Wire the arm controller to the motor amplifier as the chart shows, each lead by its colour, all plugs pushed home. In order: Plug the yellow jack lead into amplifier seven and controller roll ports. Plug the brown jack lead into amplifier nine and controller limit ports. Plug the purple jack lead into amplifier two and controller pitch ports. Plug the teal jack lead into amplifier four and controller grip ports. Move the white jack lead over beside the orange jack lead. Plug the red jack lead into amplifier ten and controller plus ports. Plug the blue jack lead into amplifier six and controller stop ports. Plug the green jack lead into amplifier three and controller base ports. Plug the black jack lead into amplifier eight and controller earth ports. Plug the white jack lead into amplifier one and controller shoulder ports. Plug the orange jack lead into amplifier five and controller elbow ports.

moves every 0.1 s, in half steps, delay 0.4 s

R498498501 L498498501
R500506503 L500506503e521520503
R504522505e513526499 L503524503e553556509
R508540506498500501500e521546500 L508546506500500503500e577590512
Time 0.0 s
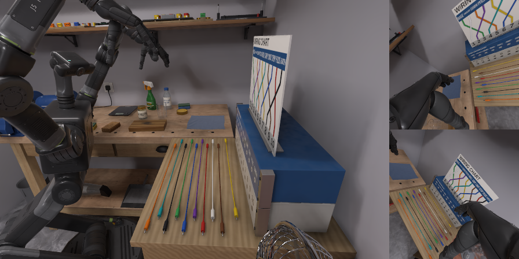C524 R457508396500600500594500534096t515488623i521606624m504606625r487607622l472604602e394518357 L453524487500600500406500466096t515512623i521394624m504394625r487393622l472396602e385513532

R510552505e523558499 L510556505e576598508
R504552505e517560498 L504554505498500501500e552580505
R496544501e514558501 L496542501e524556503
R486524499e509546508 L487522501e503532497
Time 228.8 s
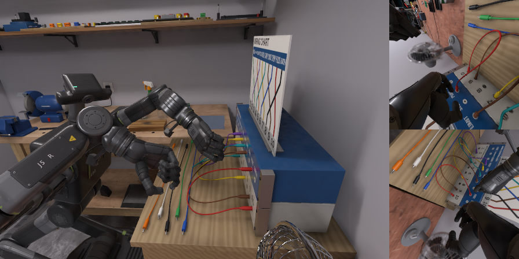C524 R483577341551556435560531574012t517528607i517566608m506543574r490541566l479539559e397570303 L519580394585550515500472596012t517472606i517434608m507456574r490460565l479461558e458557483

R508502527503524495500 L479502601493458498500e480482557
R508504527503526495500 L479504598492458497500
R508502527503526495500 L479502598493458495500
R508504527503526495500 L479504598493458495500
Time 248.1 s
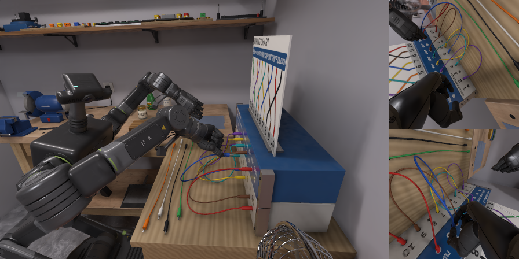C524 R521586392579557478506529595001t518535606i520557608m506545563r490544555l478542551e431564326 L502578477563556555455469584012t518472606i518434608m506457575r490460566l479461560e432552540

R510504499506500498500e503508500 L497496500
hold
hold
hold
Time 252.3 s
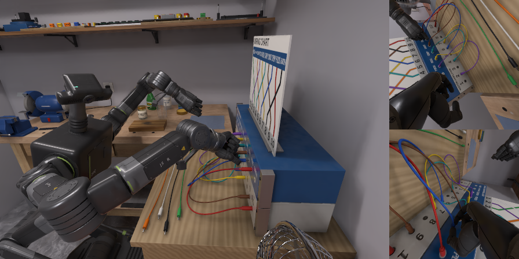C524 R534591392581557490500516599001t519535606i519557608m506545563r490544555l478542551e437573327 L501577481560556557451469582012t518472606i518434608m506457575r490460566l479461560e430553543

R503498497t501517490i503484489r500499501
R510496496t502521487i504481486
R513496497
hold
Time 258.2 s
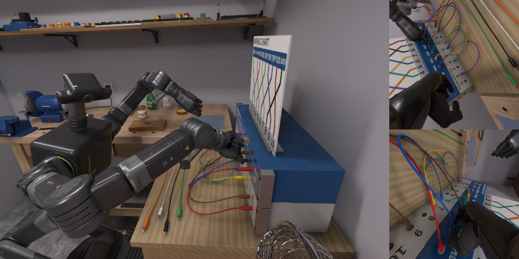C524 R537590391581557490500516599004t517534606i518560609m506545563r490543556l478542551e438573329 L501577481560556557451469582012t518472606i518434608m506457575r490460566l479461560e430553543

R425464496483516502500m500500503l500500502e460446487
R414466493479522503500m500500502r500500502e457444490
R411470490477528504500e459442499
R420478487480532504500r500499501l500500501
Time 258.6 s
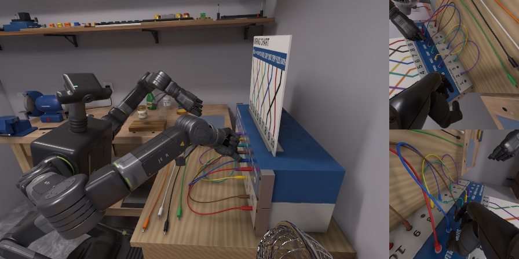C524 R532586391581557489501517599012t517528606i517566608m506543571r490541562l478540556e436571327 L501578481560556557451469582012t518472606i518434608m506457575r490460566l479461560e430553543

R432486485489534502500r500499501
R446496486497536500500
R454502484505538496500r500500501l501499501
R459504483506540495500
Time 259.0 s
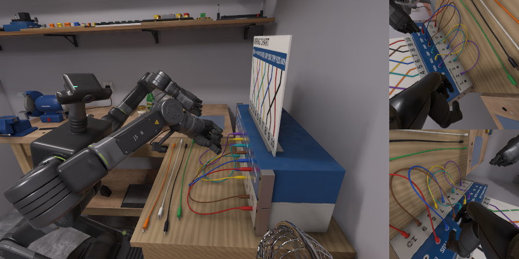C524 R517580389578556471514530594012t517528606i517567608m506543574r490541565l478540558e427560325 L501577481560556557451469582012t518472606i518434608m506457575r490460566l479461560e430553543

R460504484506540495500
R458504486506540495500e488476510
R460506484508540493500e489476512
R460504484508540493500 L497498500
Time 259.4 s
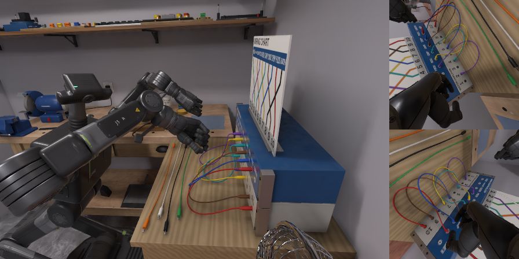C524 R505578385568554450537533587012t517528606i517567608m506543574r490540566l478540559e422553325 L501578481560556557451469582012t518472606i518434608m506457575r490460566l479461560e430553543

R460504484508540493500
R461504483506540495500
R463506482507540496500e511500509
R463506482506538495500e514504509 L498500501500498500500
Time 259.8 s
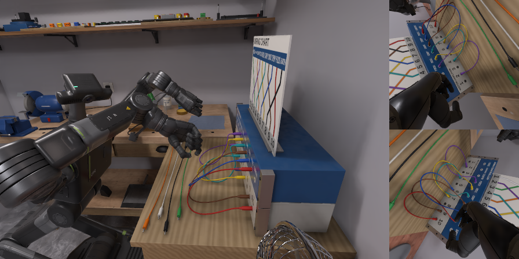C524 R496580381554554436561527575012t517528606i517567608m506543574r490540566l479539560e419549326 L501577481560556557451469582012t518472606i518434608m506457575r490460566l479461560e430553543

R466510485506536495500 L497504503499494498500
R474516488505532493500 L494514505496486495500
R482524492503526495500 L491526511496478493500
R492534494503522495500 L488538516495468491500
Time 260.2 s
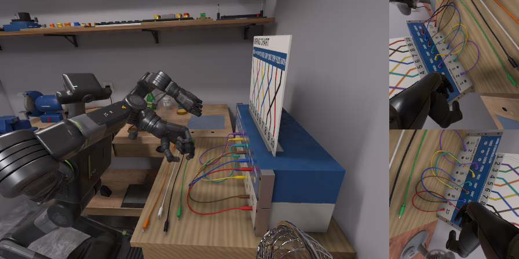C524 R488581377538556426580521556012t517528606i517567608m506543574r490540566l479539560e419547328 L501578481560556557451469582012t518472606i518434608m506457575r490460566l479461560e430553543

R499538496502518496500 L489544518494464490500
R499540496500518494500e514494519 L489546518492462491500
R499538496500518494500e513492521 L489546518492462491500
R497536497502516493500e516498518 L487544519494460490500
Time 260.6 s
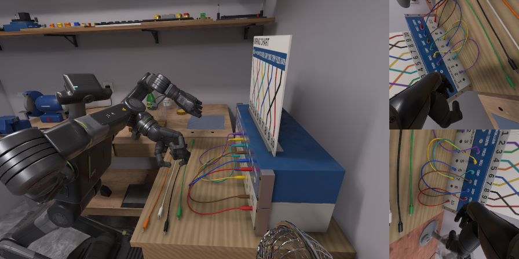C524 R483585374523557421591516538012t517528606i517567608m506543574r490540566l479539560e421547330 L500581483557556561444472578012t518472606i518434608m506457575r490460566l479461560e430554543

R499538496503516495500 L487546519494460490500
R499538496500516494500 L487546519492462488500
R499538496500518494500 L487546519494462490500e521502479
R497536497500516494500 L489542520494464490500
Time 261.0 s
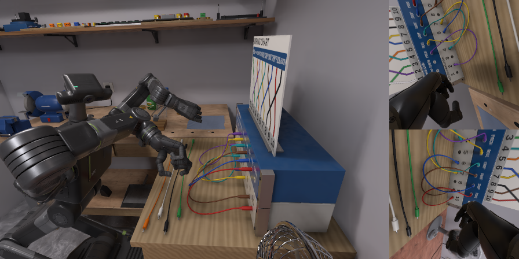C524 R483593373515557420596512526012t517528606i517567608m506543574r490540566l479539560e424546333 L498590487543556571424480562012t518472606i518434608m506457575r490460566l479461560e433554541

R497534497502514496500 L490538516494466490500
R499526496502512496500 L492528512493474492500
R499516498 L494518508497482497500
R497506500502504499500 L495508504
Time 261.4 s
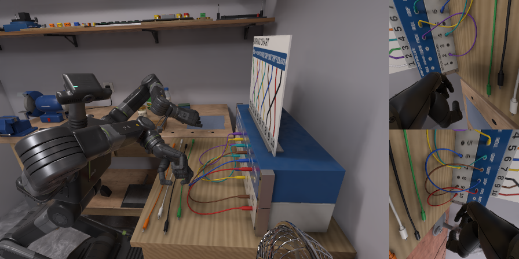C524 R482601372508558419599508515012t517528606i517567608m506543574r490540566l479539560e429548336 L495600491527557578409489540012t518472606i518434608m506457575r490460566l479461560e437555537

R497500500500502500500
hold
hold
hold
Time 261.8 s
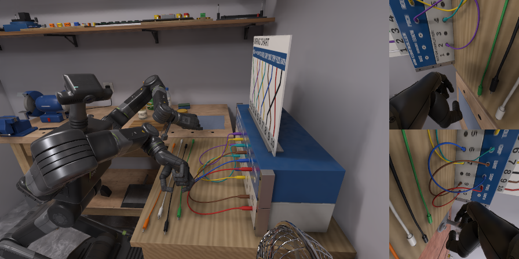C524 R482606372503559419600505507012t517528606i517567608m506543574r490540566l479539560e432551338 L493606494515559580403495523012t518472606i518434608m506457575r490460566l479461560e441556535

R499512498500502497500 L497510500499496498500
R500528500500504497500e512504511 L497526500499492496500
R502548499500508494500e518500527 L499548498499486493500
R504560499499512493500e525502534 L499560498499484493500
R503562497500512494500e529516530 L497560500499486496500
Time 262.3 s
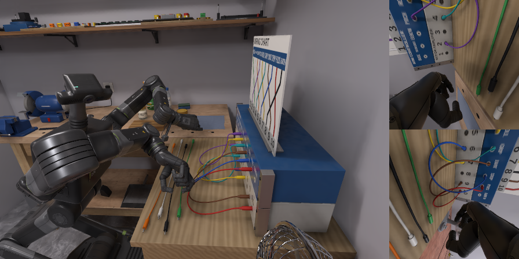C524 R482607372502558419600505506012t517528606i517567608m506543574r490540566l479539560e433551339 L493607494514558580403494522012t518472606i518434608m506457575r490460566l479461560e441556534

R503552500502508496500 L498552501499490496500
R500536500 L497538500500494497500
R499528498 L496528498
R497520497 L496520498
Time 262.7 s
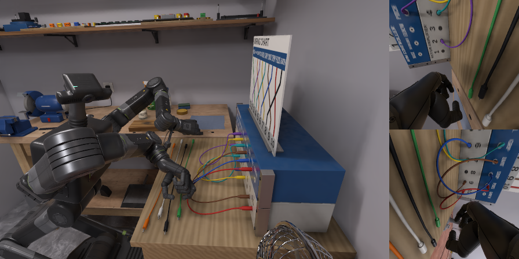C524 R483615372500558419600502501012t517528606i517567608m506543574r490540566l479539560e436551343 L493615494510559580401498514012t518472606i518434608m506457575r490460566l479461560e446559531

R497516500 L498514501
L500506500
hold
Ri500499500
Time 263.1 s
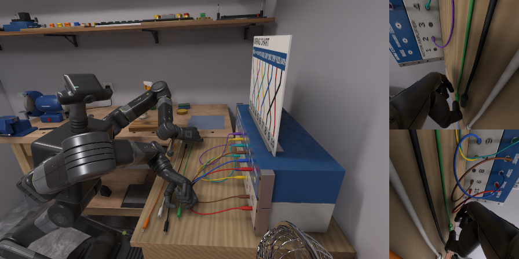C524 R483624372498559419600500497012t517528606i517567608m506543574r490540566l479539560e440555346 L493624494507559581400500509012t518472606i518434608m506457575r490460566l479461560e450564528

Rt501499501
Lt501501501
Rt501504501i501494500 Lt501496501i501505500
hold
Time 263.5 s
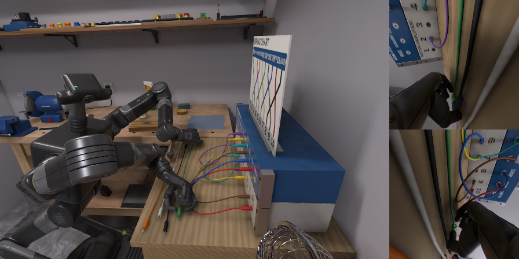C524 R483626372498559419600499497012t517528606i517567608m506543574r490540566l479539560e441556346 L493626494507558581400500509012t517472606i517434608m506457575r490460566l479461560e450565528

R499502498498500501500
Ri501494499 Lt501497500i501505500
Rt501502499i501494499 L496502501i501506500
Rt501502500i501494500 Lt501498500
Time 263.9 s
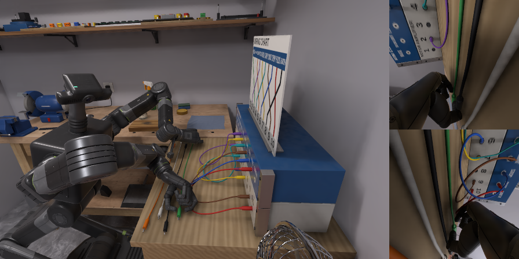C524 R483626372498559419600499497012t517528606i517566608m506543574r490540566l479539560e441556346 L493626494507559581400500509011t517472606i517434608m506457575r490460566l479461560e450565528

Rt501503500i501494500 L496502501t501498500i501506500
Lt500497500i500506499
Rt501503500i501494499 Li500506499
Rt500498500i501493499 Lt500500499i500501499
